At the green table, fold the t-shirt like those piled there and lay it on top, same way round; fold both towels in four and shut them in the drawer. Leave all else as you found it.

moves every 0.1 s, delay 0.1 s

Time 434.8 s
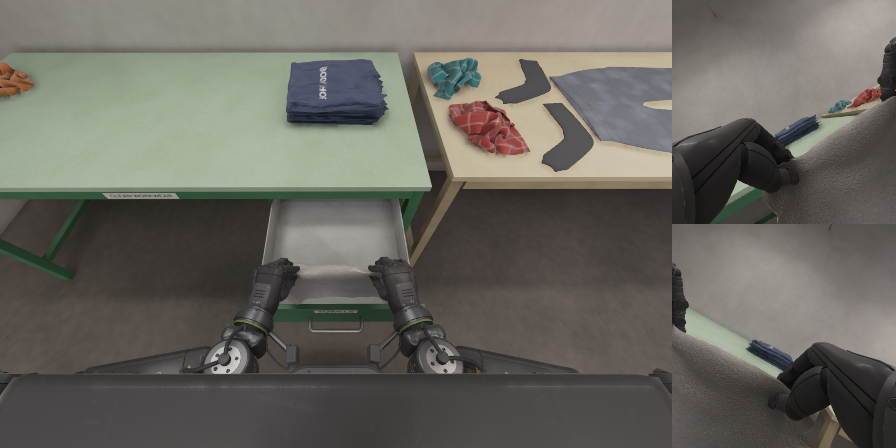C557 R520626305469574560499437577005t513526605i518544606m504543606r489538601l477553591e608603243 L479626304530574561501563423005t512473605i519456606m504457606r490463601l477460592e392600242 E500557

R501494537494500500500e499496527 L501493537494500500500e504498527
R501495537494500500500 L501495538495500500500e504497528
R501497540495500499500 L500498540495500500500
R501500541495501499500 L500501542495500501500
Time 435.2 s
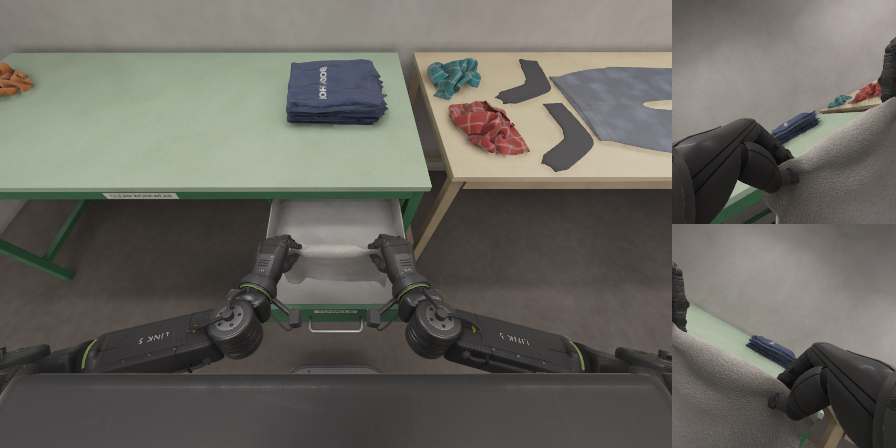C557 R520625316469577555499442581005t513526605i518544606m504543606r490538601l477553591e607602250 L479625316530577556501558419005t512474605i519456606m504457606r490463601l477460592e393600250 E500557

R500503544496501499500 L500504544495499501500
R500506545496501499500m500487493 L500506545496499502500
R500509547496501498500e488499529 L500509547496499502500
R500512547495501498500e487499530 L500511547496499502500
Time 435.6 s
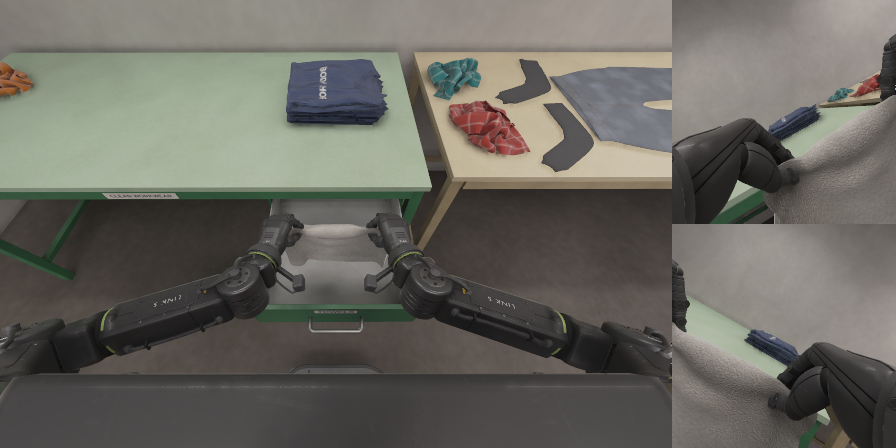C557 R520627330470580552499446584005t513525605i518544606m504543606r490538601l477553591e605602258 L479627330529580552500554416005t512474606i519456606m504457606r490463601l477460592e395600258 E500557

R500514546495501498500e486499528 L500514546496499502500
R500516544495501499500e485500526 L500515544496499501500
R500517539496501499500e485500523 L500516539496499501500
R500517535496501498500i496474486 L499517535495499502500
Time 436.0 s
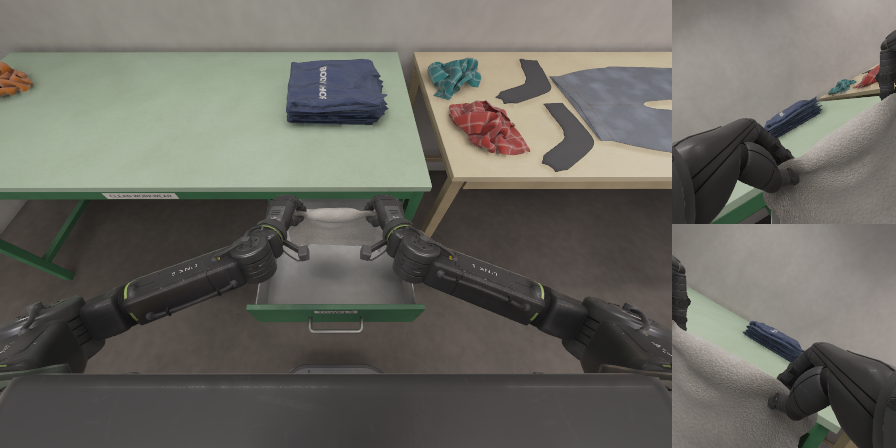C557 R520631344472583547499450587005t513525605i518544606m505543606r490537601l477553591e600602267 L479631344527583548500550413005t512474606i519456606m504458606r490463601l477460592e400601265 E500557

R500518530497501498500 L500518530496499502500
R500519526497501498500 L500519526497499502500
R500521523498501498500t505541477m500487493 L500521523498499502500e514502514
R500523521498501498500 L500523521498499502500
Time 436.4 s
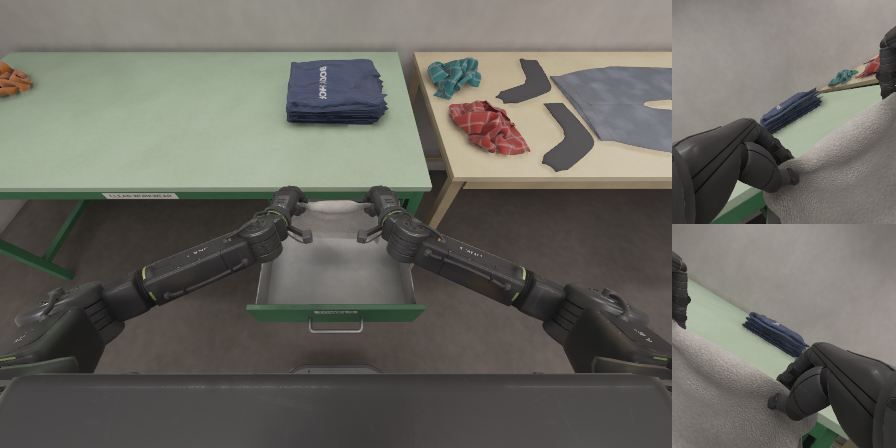C557 R520637354474586545499453589005t513525605i518543606m505543606r490537601l477553591e596602272 L479637354525586545500546411004t512474606i519456606m504458606r490463601l477460592e404601271 E500557

R500525519498501498500 L500525520498499502500
R500526518498501498500t505542477 L500526518498499502500
R500528516498501498500 L500528516498499502500
R500530514m502487493 L500530514498499502500
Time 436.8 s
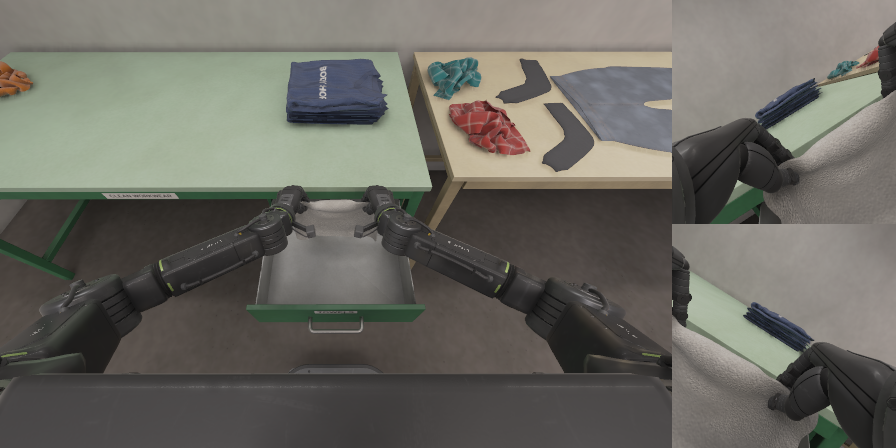C557 R520646361476587543499456590005t513525605i518543606m502542606r490537601l477553591e591604275 L479646360523587543500544410004t512474606i519456606m504458606r490463601l477460592e409603274 E500557

R501532511498501498500 L500532511498499502500
R500531508e483506505 L500531508
R500523505 L500523504499499501500
hold
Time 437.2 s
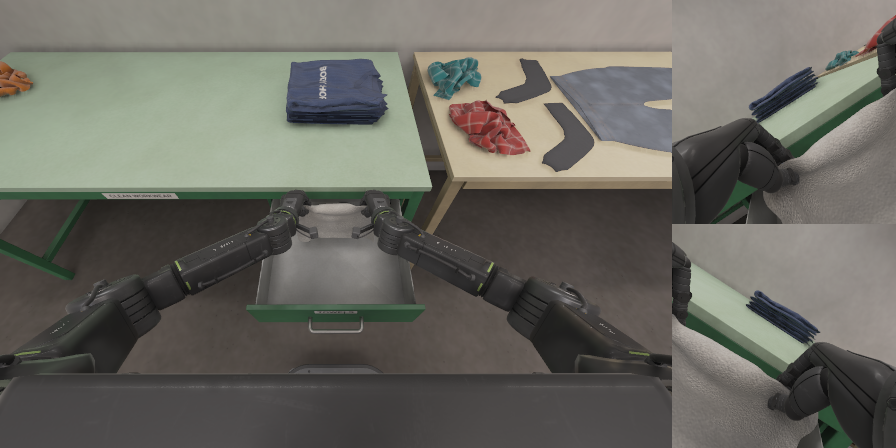C557 R520656364478588542499457590005t513525605i518543606m504542606r490537601l477553591e585607276 L479656364521588542500543410004t512474606i519456606m504458606r490463601l477460592e415606276 E500557

hold
hold
hold
hold
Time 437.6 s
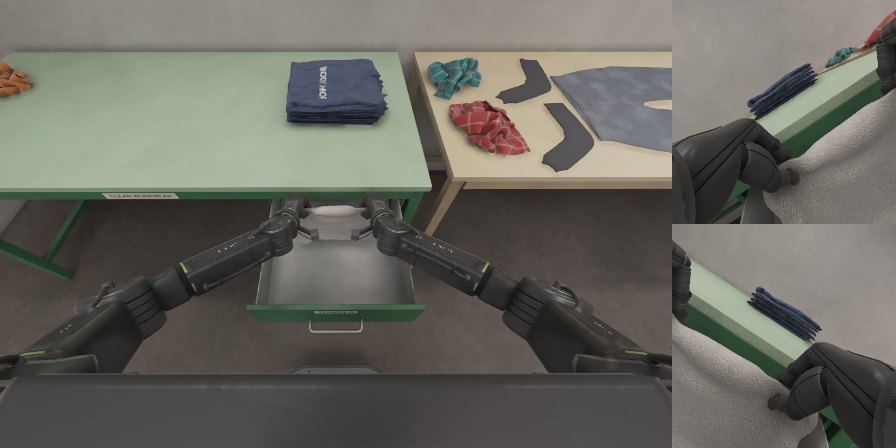C557 R520658365478588542499457590005t513525605i518543606m504542606r490537601l477553591e583607277 L479658365521588542501543409004t512474606i519456606m504458606r490463601l477460592e417607275 E500557

hold
L499499500
R500498499 L499498500
hold
R501498499
hold
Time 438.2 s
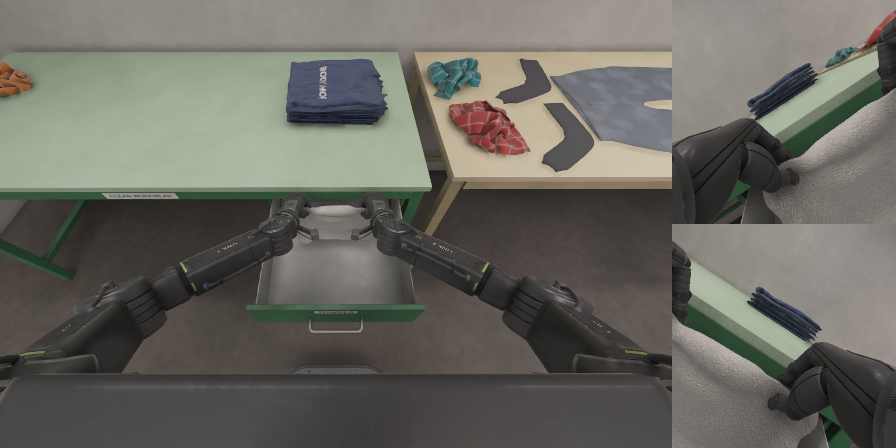C557 R520658365478588541499457590005t513525605i518543606m504542606r490537601l477553591e583607277 L479658365521589542501542409004t512474606i519456606m504458606r490463601l477460592e417607276 E500557

hold
hold
R500497491495500500500 L500497492495500500500
R500496483490500500500 L500496483490500500500e488489506
R500495476486500499500 L500495476486500500500
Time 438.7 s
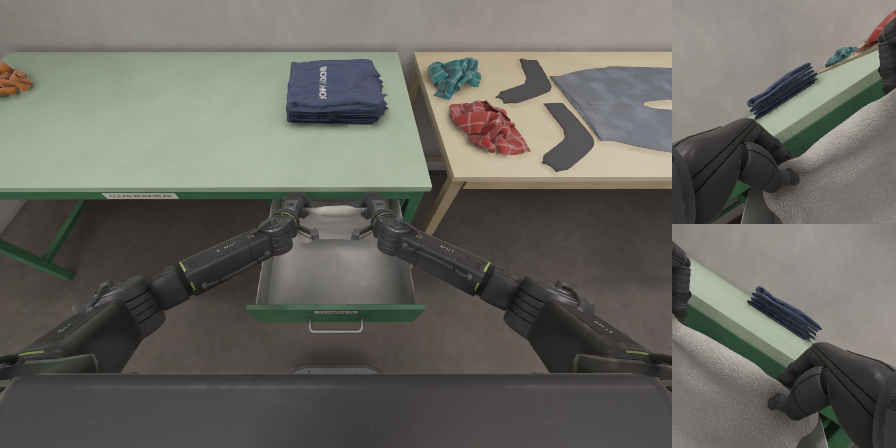C557 R520657364479589540499459591005t513525605i518543606m504542606r490537601l477553591e584607277 L479657364521589540501541409004t512474606i519456606m504458606r490463601l477460592e417606276 E500557

R500495473484500499500 L499496473484500501500
R500496472484500499500 L500496472484500501500
R500496472483500500500m501487492 L500497472483500500500
R500497472483499500500 L500497472483501500500
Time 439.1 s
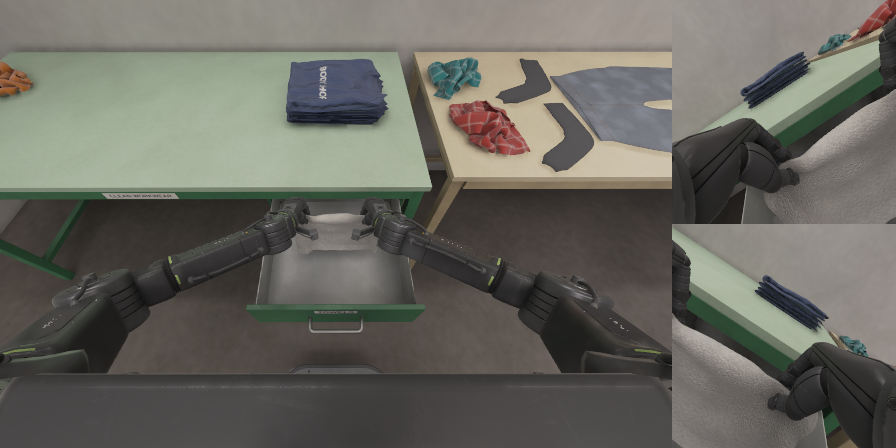C557 R520656356479595525499474597005t513525605i518543606m504542606r490537601l477553591e588604278 L479656356521595525501526403004t512474606i519456606m504458606r490463601l477460592e412603277 E500557

R500497473483499500500 L500497473483501500500
R500498473483500500500 L500498473483501500500
R500498473483500500500 L499499473483500500500
R500499473483500499500e506490506 L500499473482500501500
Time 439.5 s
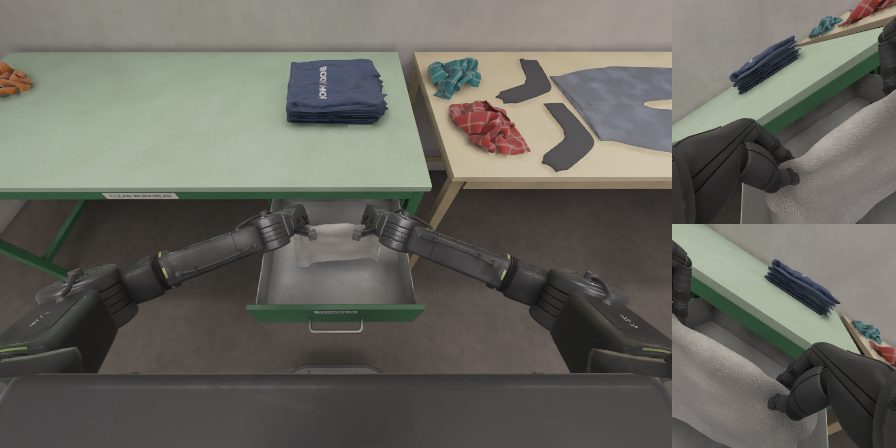C557 R520656347479597508499492600005t513524605i518542606m503542606r490537600l477553591e592601278 L479656347521597508501508400004t512474606i519457606m504458606r490463601l477460592e409600278 E500557

R500500474482499499500 L500499473482500501500
R500500475482499499500 L500500474482501501500e497490508
R501501475482499499500 L500501474482501501500
R500502475482500499500 L500502475481501501500
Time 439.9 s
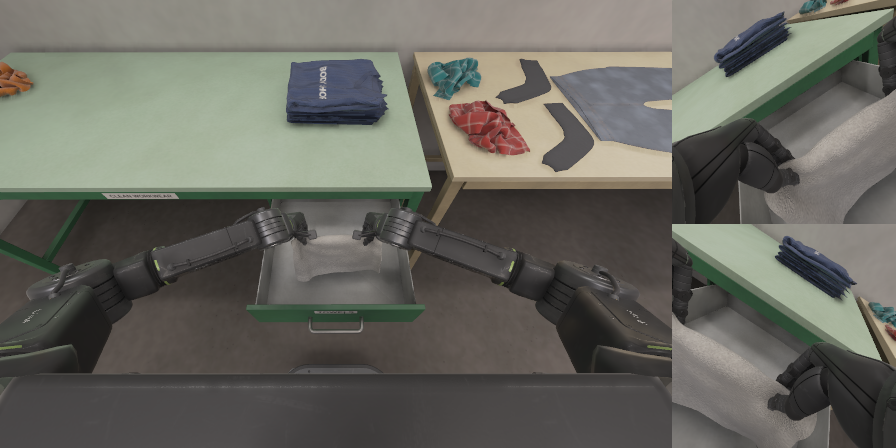C557 R520656339480597490499510599005t513524605i518542606m503541606r490537600l477553591e593599280 L479656339521597490501490401004t512474606i519457606m504458606r490464601l477460592e407598279 E500557

R500502475481500498500 L500503475481501502500
R500503476481500498500 L500503475481500502500
R500503476481499499500 L500503476482500502500
R500504476482499499500 L500504476482500501500
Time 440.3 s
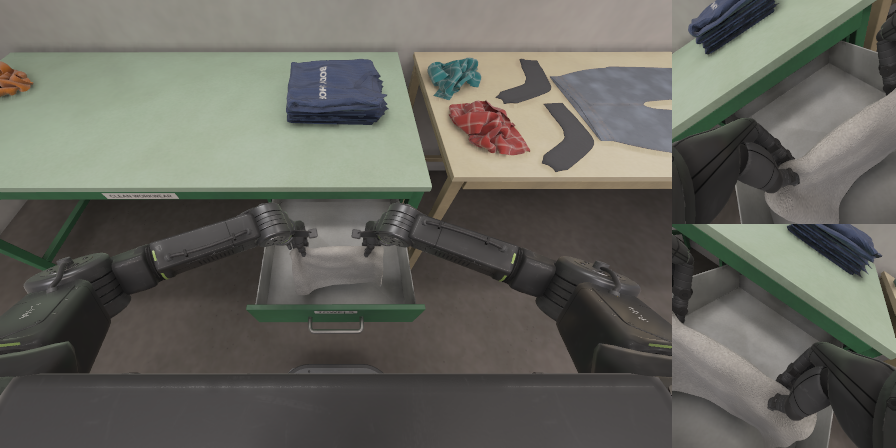C557 R520657330482594471499530596005t513524605i518542605m503541606r490536600l477553591e593597281 L479657330519594471501470404004t512474606i519457606m504458605r490464601l477460592e407596281 E500557

R500504477483499499500e498495508 L500504477482501501500
R500503483487500499500e498495508 L500503483487501501500
hold
hold
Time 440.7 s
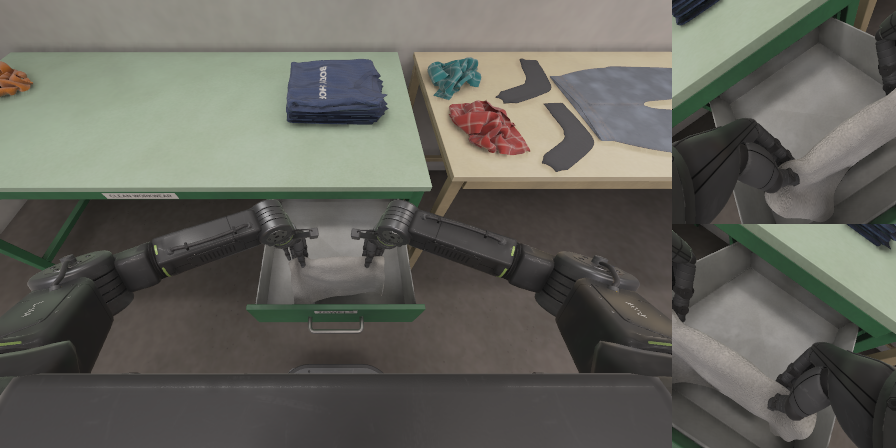C557 R520658323483588456499545589005t513524605i518542605m503541605r490536600l477553591e593596283 L479658324518588456501455411004t512475606i518458606m504459605r490464601l477460592e408596281 E500557

hold
L500500498499500500500
hold
hold
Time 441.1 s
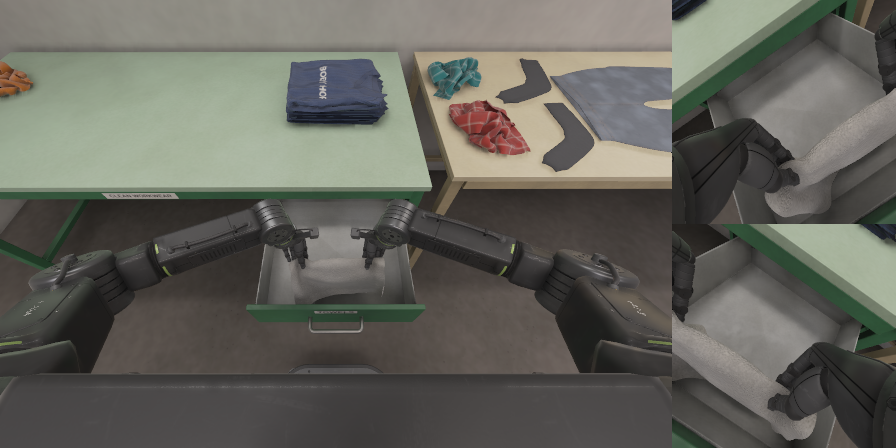C557 R520658323483587454499547588005t513524605i518542605m503541605r490536600l477553591e593596283 L479658323518587454501453412004t512475606i518458606m504459605r490464601l477460592e408596282 E500557

L499499499
hold
hold
hold
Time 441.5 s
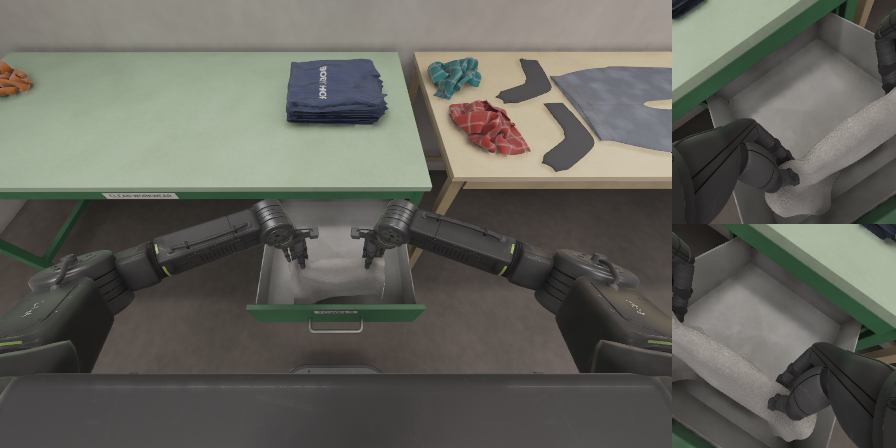C557 R520658323483587454499547588005t513524605i518542605m503541605r490536600l477553591e593596283 L479658323518587454501453412004t512475606i518458606m504459605r490464601l477460592e408596282 E500557

hold
R501500499
hold
hold
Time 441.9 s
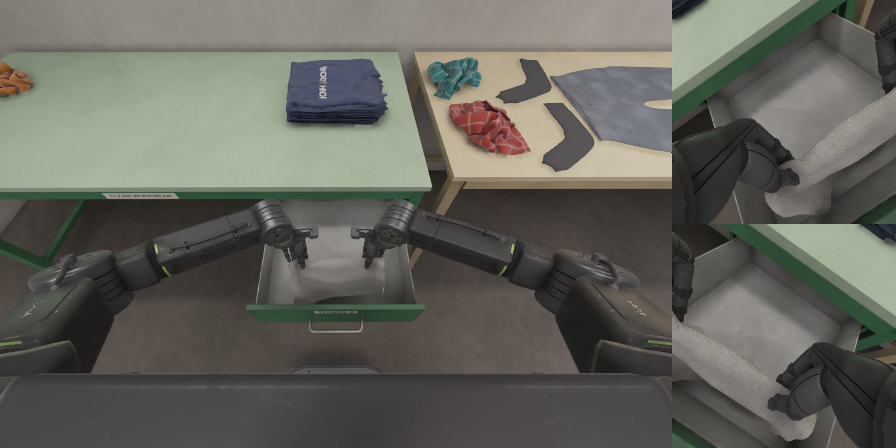C557 R520658323483587454499547588005t513524605i518542605m503541605r490536600l477553591e593596283 L479658323518587454501453412004t512475606i518458606m504459605r490464601l477460592e408596282 E500557

hold
hold
hold
hold
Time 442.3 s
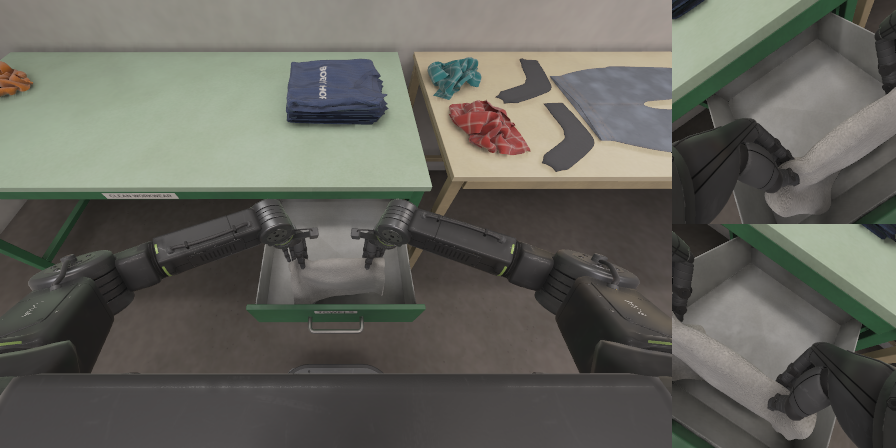C557 R520658323483587454499547588005t513524605i518542605m503541605r490536600l477553591e593596283 L479658323518587454501453412004t512475606i518458606m504459605r490464601l477460592e408596282 E500557

hold
hold
R500505499 L500505499
R500511499 L500511500
R500515499 L500516500
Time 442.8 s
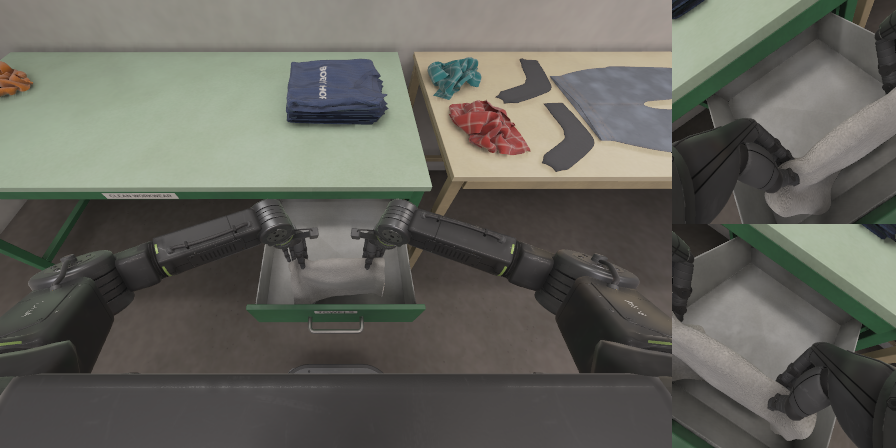C557 R520658323483587454499547588005t513524605i518542605m503541605r490536600l477553591e593596283 L479658323518587454501453412004t512475606i518458606m504459605r490464601l477460592e408596282 E500557

R501516500 L500517500
R501515500 L500516500
R501514501 L500514501
R501513504 L499512503
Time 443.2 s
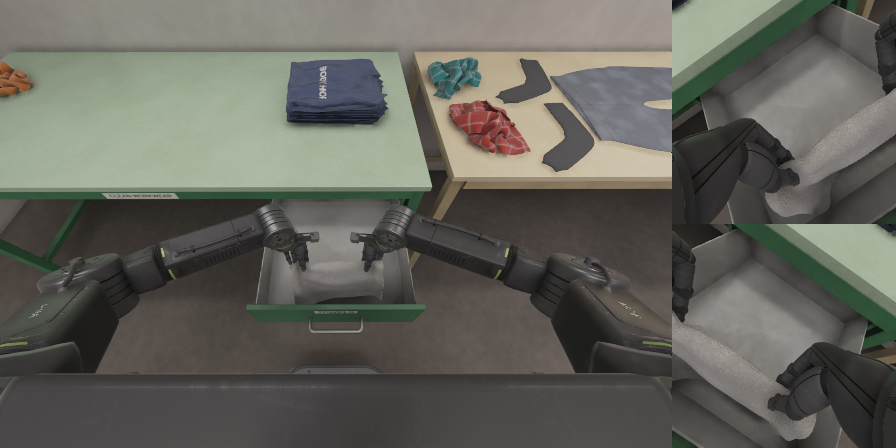C557 R520663323483587454499547588005t513524605i518542605m503541605r490536600l477553591e591598283 L479663323518587454501453412004t512475606i518458606m504459605r490464601l477460592e409597281 E500557

R500511507 L499511507
R500510513 L499510512
R500508517 L500509517
R501508520 L500508520
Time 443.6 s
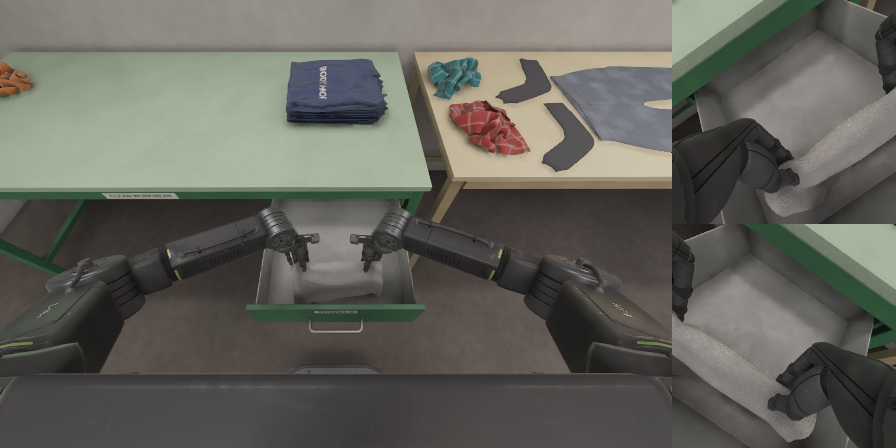C557 R520667325483587454499547588005t513524605i518542605m503541605r490536600l477553591e589599283 L479667325518587454501453412004t512475606i518458606m504459605r490464601l477460592e411599281 E500557

R500508521 L500508521
R501508520 L500508521
R500508520 L499509520e514498511
R501509519 L500509518
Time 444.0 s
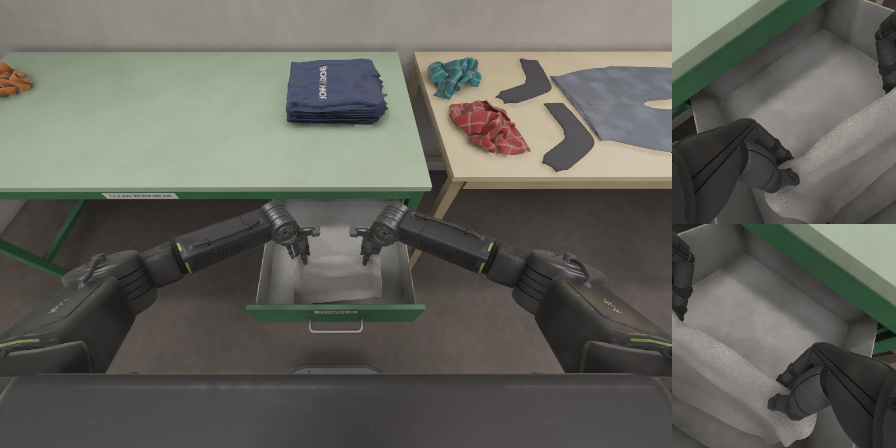C557 R520670331483587454499547588005t513524605i518542605m503541605r490536600l477553591e585599285 L479670332518587454501453412004t512475606i518458606m504459605r490464601l477460592e415599284 E500557

R500510518 L499510518
R500510518 L500510518
R500510517 L500510517
R501507512 L500507512
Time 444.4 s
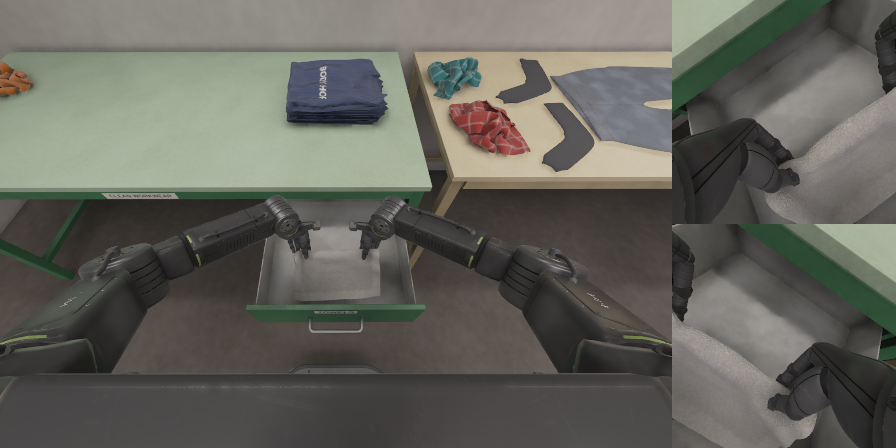C557 R520673337483587454499547588005t513524605i518542605m503541605r490536600l477553591e581600288 L479673337518587453501453412004t512475606i518458606m504459605r490464601l477460592e420599287 E500557

hold
R501501502 L500501502
hold
hold
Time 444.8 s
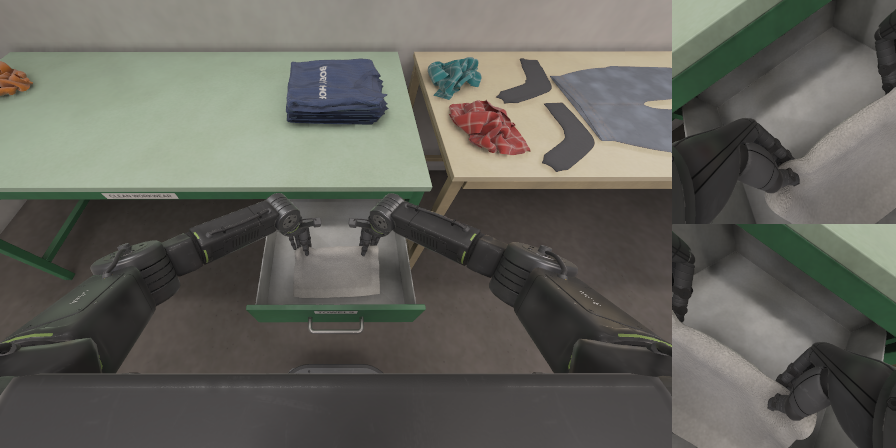C557 R520675341483587454499547588005t513524605i518542605m503541605r490536600l477553591e578600289 L479675340518587454501453412004t512475606i518458606m504459605r490464601l477460592e423599288 E500557

hold
R500504505501500499500 L499504505501500501500
R500510510502499499500 L500509510503500501500
R500514513503499499500 L500514513504501501500
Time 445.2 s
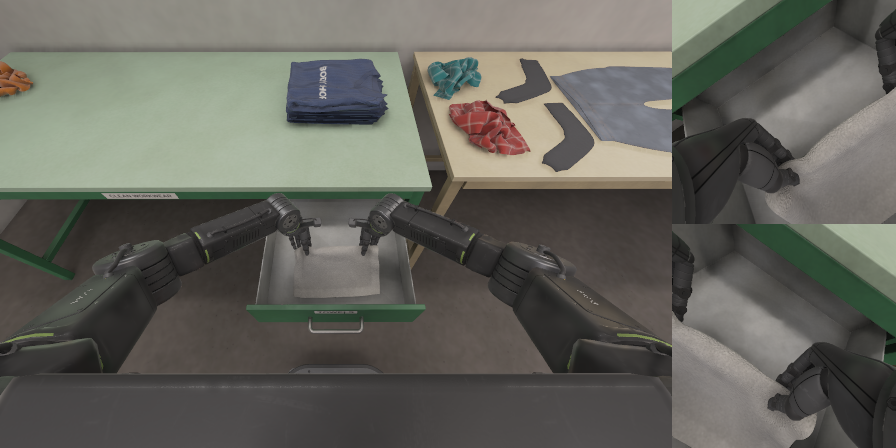C557 R520676342483587454500546589005t513524605i518542605m503541605r490536600l477553591e577600289 L479676341518587454501453412004t512475606i518458606m504459605r490464601l477460592e423599288 E500557

R500515514504499499500 L500515514504501501500
R500515513505500499500 L499515513504501501500
R501514511505500499500 L500514512505501501500
R500514510505500499500 L499514510505500501500
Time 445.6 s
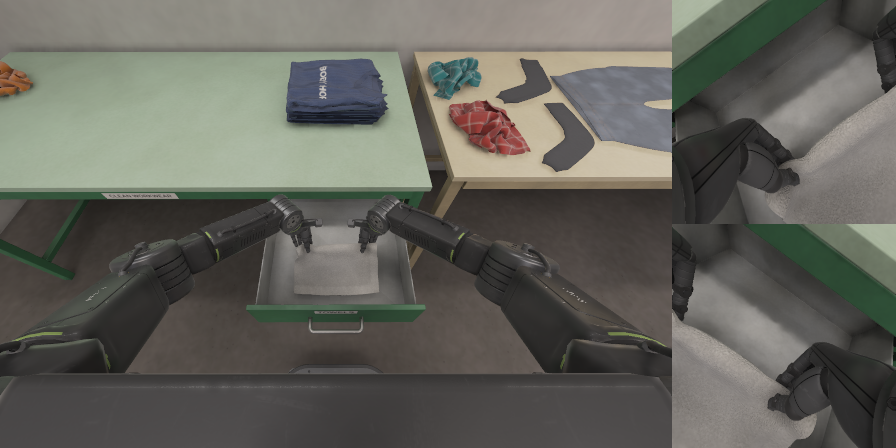C557 R520681346484589458499543590005t513524605i518542605m503541606r490536600l477553591e572601290 L479681346517589458501457410004t512474606i518458606m504459605r490464601l477460592e428600289 E500557

R501514509505499499500 L500514509505500501500
R500514508505499499500 L499514508505500501500
R501513507505500499500 L500514507505500501500
R500513506505500499500 L499513506505501501500
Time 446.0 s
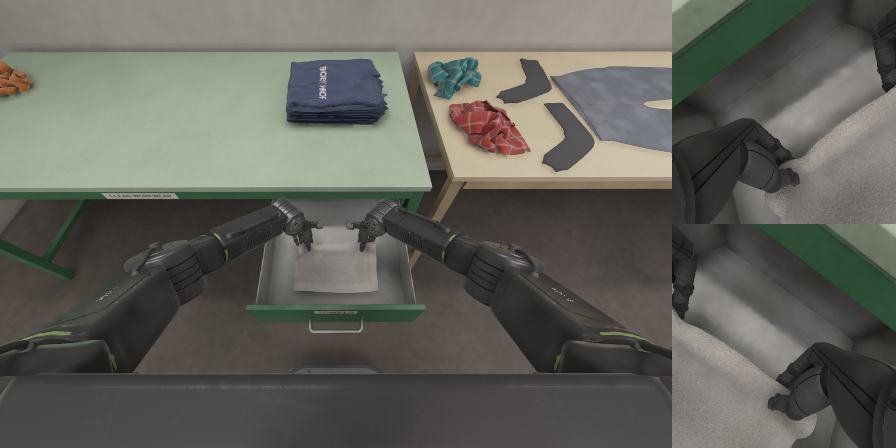C557 R520686349485591462499538593005t513524605i518542606m503542606r490537600l477553591e568602290 L479686349516591462501462408004t512474606i518457606m504458605r490464601l477460592e432601290 E500557

R500512505505500499500 L500513505505501501500
R500512504505500499500 L499512503505500501500
R500511502505499499500 L500511502505500501500
L500508501504500501500
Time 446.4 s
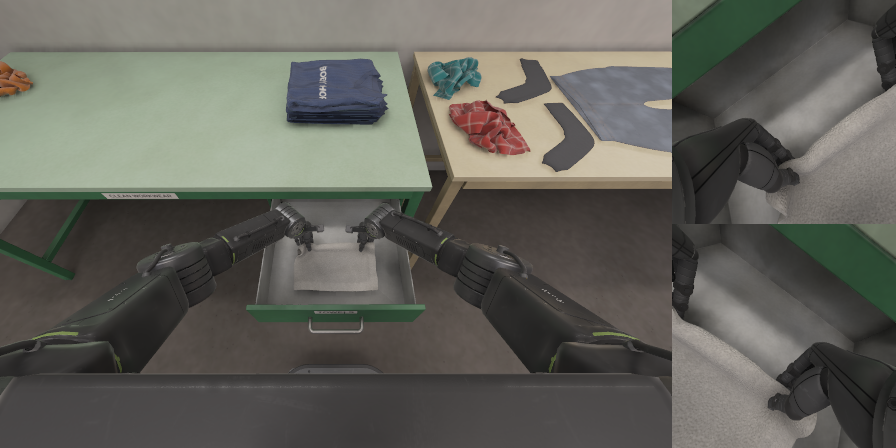C557 R520690351486593467499533594005t513525605i518542606m503542606r490537600l477553591e564603290 L479690351515593467501466406004t512474606i519457606m504458606r490464601l477460592e436603289 E500557

R501504500502500500500
R500501500
hold
hold
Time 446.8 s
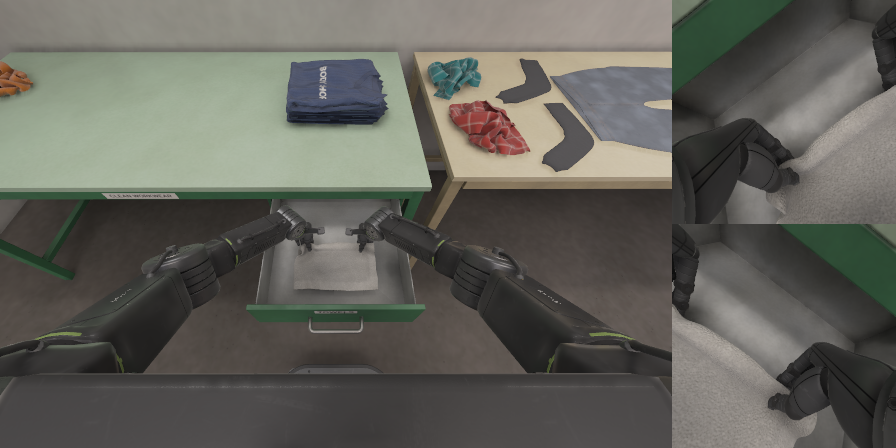C557 R520692352486594469499531595005t513525605i518543606m503542606r490537600l477553591e563604290 L479691352514594469501469405004t512474606i519457606m505458606r490463601l477460592e438603289 E500557

hold
R500499499501500500500t505538480i497479489m501490494r500501500l500501501 L500501498502500500500t506460479i497520490m500510494r500500499l499498501
R500499499503500500500t502520492i499496497m500504498r498512503l500505501 L500500498503500500500t503479491i499503497m499496498r499490501l497488502
R501499499504500500500t500495499i500518501m499520500r499527504l500509501 L500500498504500500500t501505499i499483500m500484500r499476502l498479501
R500499499504500500500t500485500i499522500m498523500r499524502l500514500 L500500498504500500500t501516499i499478499m500476500r499475501l501474499
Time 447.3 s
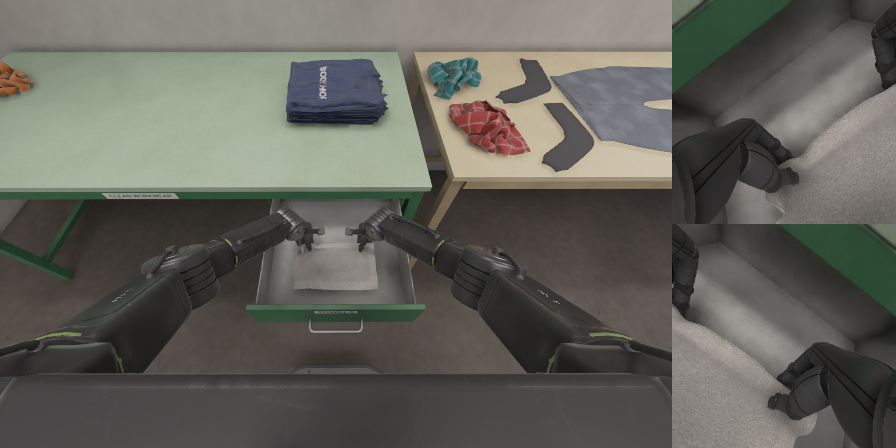C557 R520692352486594470499530595006t513526605i518544606m505544606r489540601l476555592e563604290 L479691352514594470501470405005t512473605i518455606m502456606r490460601l475457593e437603289 E500557

R500498499504500500500t500481500i499519498m499520499r501520500 L500499499504500500500t500520500i499479498m501480499r501482500
R500498499504500500500t499485500i499513498m500511499r501508498l501507499 L500498499504500500500t500519499i499487499r501490499
R500498499504500500500t499495500i500505499m500503499r501505499e504499500 L500498499504500500500t500507500i500496500m501497499r501494499l501496499
R500498499504500500500t499500500 L500498499504500500500t499500500i500501500
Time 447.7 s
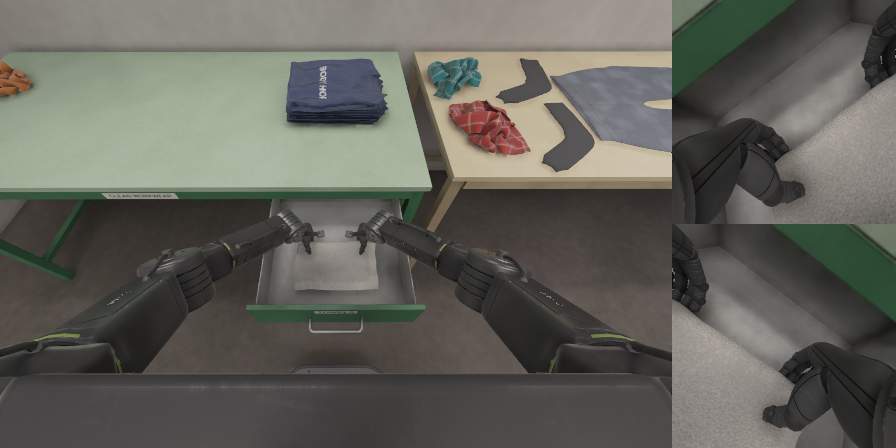C557 R520692352486596474499526597044t513510604i517567605m503568605r489566603l477568592e565604288 L479692352514596474501474403046t513490604i517431605m503432605r490435602l476432592e436604288 E500557

R500498500504500500500t500502500l500501500 L500498500504500500500t500497500m500501500r500498500
R500497501504500500500 L500497501504500500500t500497500
R500497503505500500500i500499500 L500496504506500500500
R500496506507500500500 L500496506507500500500
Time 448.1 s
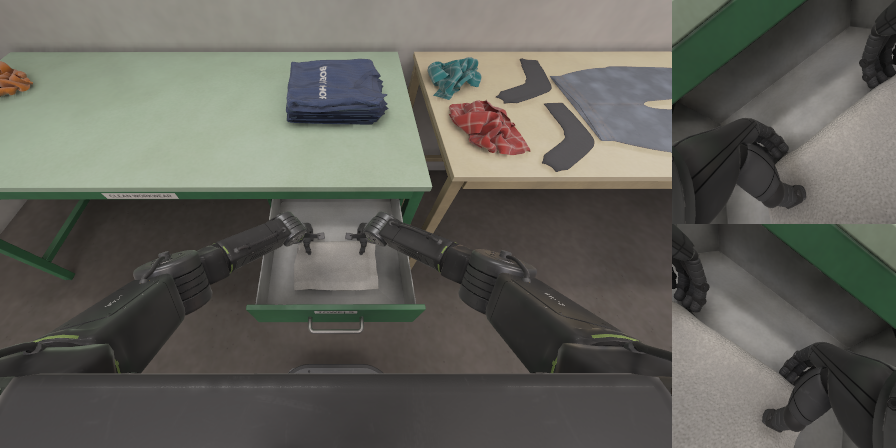C557 R520691353486597478499522598045t512510604i518568605m503568605r489568603l477570592e566604288 L479691353514597478501478402045t513490604i517432605m504432605r490432602l477430592e434605287 E500557

R500495510509500500500 L500495510509500500500
R500494514510500500500 L500494513509500500500
R500493514510500500500 L500493514510500500500
R500492511509500500500 L500492511509500500500
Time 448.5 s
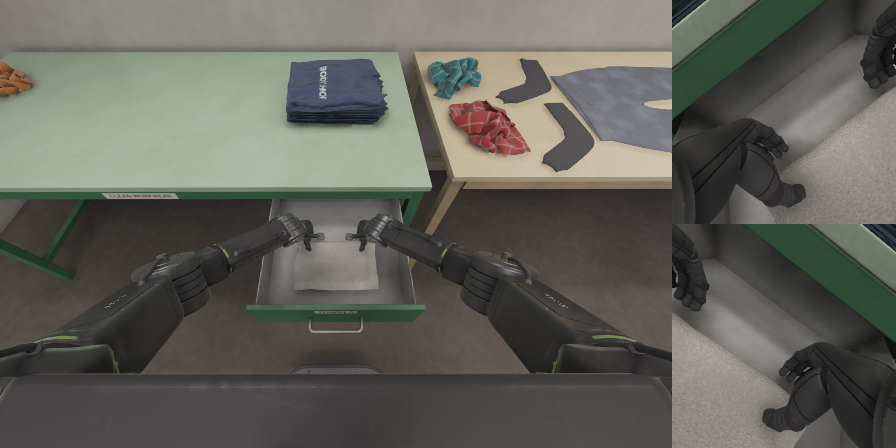C557 R520690356486598486499514599044t512511604i518567605m503568605r489568603l477570592e567605288 L479690356514598486501486401044t513489604i517432605m504432605r490432602l477430592e434605286 E500557

R500490507508500500500 L500490507508500500500
R500487502506500500500 L500487502506500500500e491498499
R501484499505500500500 L500484499505500500500
R500481497504500500500 L501481497504500500500
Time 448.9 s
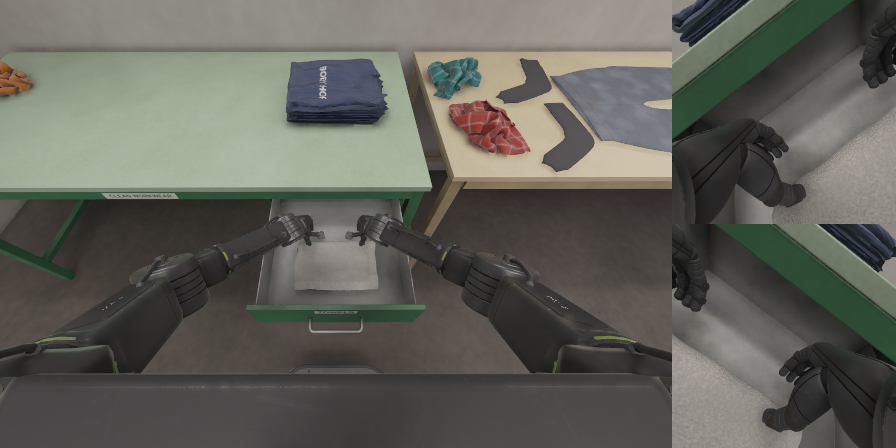C557 R520687359487599495499505600044t512511604i518567605m503568605r489568603l477570592e568605287 L479687359514599495501495400044t513489604i517432605m504432605r490432602l477430592e433605286 E500557

R500478495503500500500 L500478495503500499500
R500477493503500500500 L500477493503500500500
R500482494 L499482494
R500489496 L500489496
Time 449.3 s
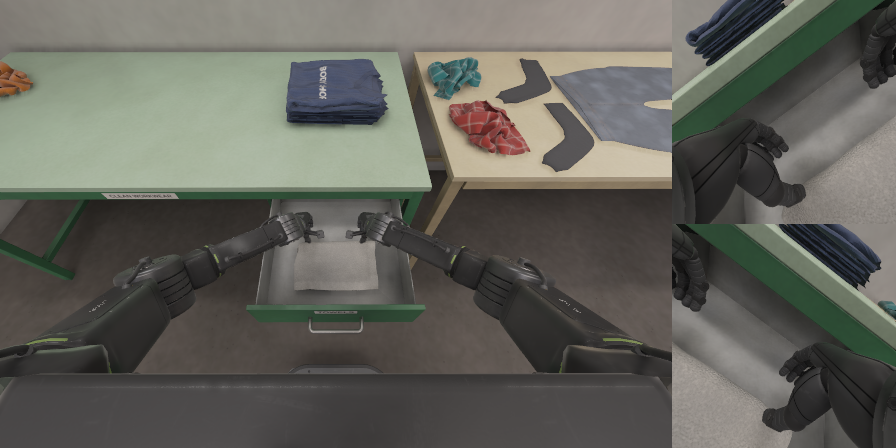C557 R520681358487599499499501600044t512511604i518567605m503568605r489568603l477570592e573605285 L479681358514599499501499400044t513489604i517432605m504432605r490432602l477430592e427605284 E500557

hold
hold
hold
hold
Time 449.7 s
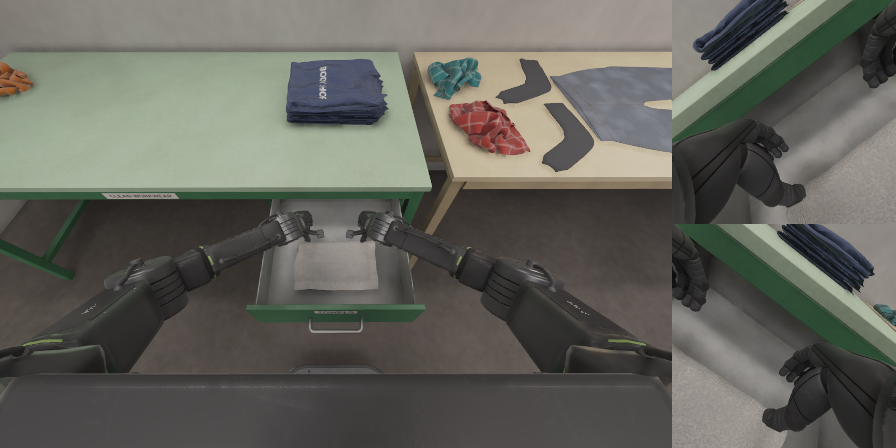C557 R520679358487599500499500600044t512511604i518567605m503568605r489568603l477570592e575605285 L479679358514599500501500400044t513489604i517432605m504432605r490432602l477430592e425604284 E500557

R499496487t500505500i500495500m500495500r500495500l500494500 L502496487t500495500i500505500m500505500r500505500l500506500
R499493475e516502490 L503493475
R499492465t500505500r500495500l500495500e522503485 L504492465m500505500r500505500l500505500
R499493461t500504500i500497500m500496500r500496500l500497500e521504482 L504493461t499500500i500499500m499500500r500504500l500503500
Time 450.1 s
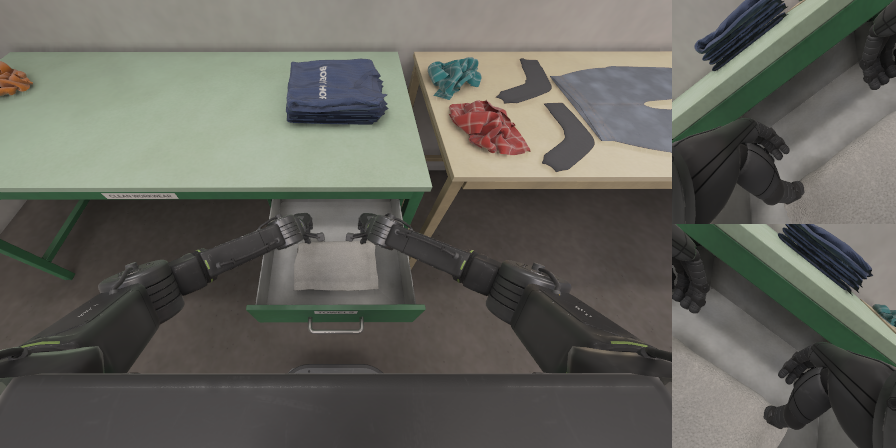C557 R520678353487599500499500600036t512514604i517563605m503564605r489564603l477565592e577605283 L479678353514599500501500400036t513485604i517436605m504436605r490436602l477435592e423605282 E500557

R499495460t501509499i500496500m500498500e519504481 L504495461t500490499i500505500m500502500
R500498461t500501500i500499500e517504481 L503497461t500499500i500502500
R499500462498500500500t500507499i500497500m500498500 L502500462498500500500t501492499i500504500m500503500
R500502463496500499500t500498500i500501500m500499500 L501502463496500501500t502480494i500511497m500507498
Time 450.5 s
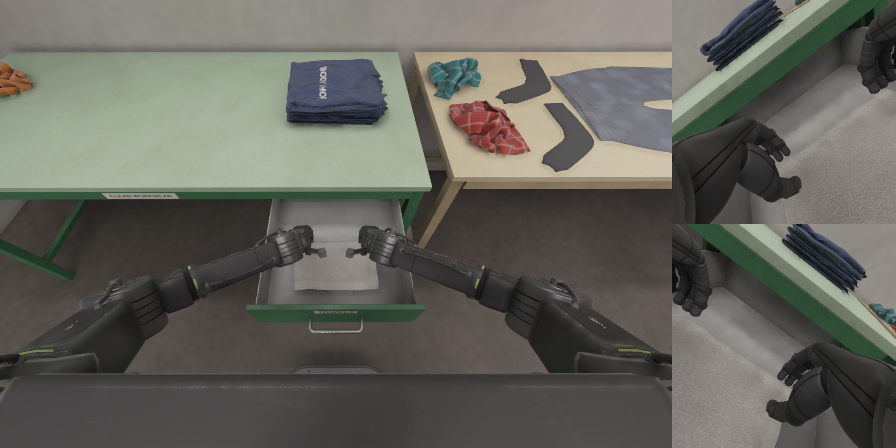C557 R520676342487599500499500600028t513520604i517560605m503561605r489561603l477563592e584606278 L480676342514599500501500400029t513480604i517439605m504438605r490439602l477437592e418607276 E500557

R500505463494500498500 L501505463494500501500t500502500i501500500m500501500e491502490
R500508464494500498500t500496501 L500508464494501502500i500497501
R499511464494500498500 L500511465494501502500t499513503m500497501
R499513467494499498500 L500513467494500502500
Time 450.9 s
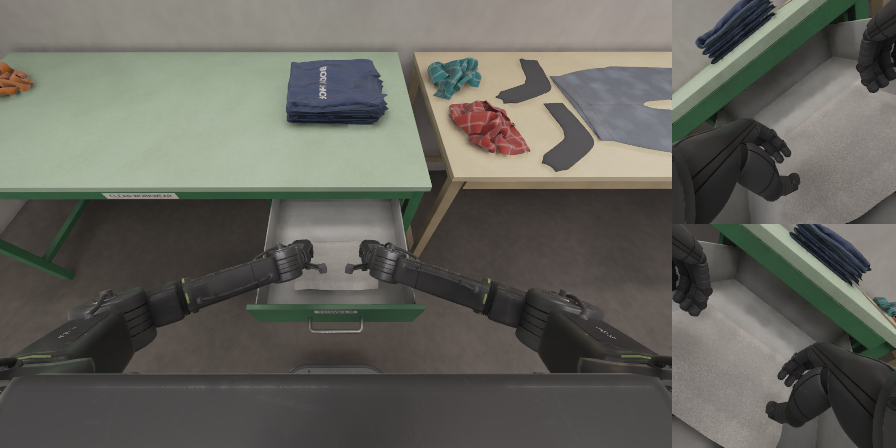C557 R520678330488599495500505600030t513518604i518561605m503560605r489561603l477563592e587608273 L481678330512599495501495400026t513479604i518440605m503441605r490439602l477437592e414608272 E500557

R500510476i500499500 L500510475495500501500
R500506486497500499500 L500506485497500501500
hold
R500500497499500500500
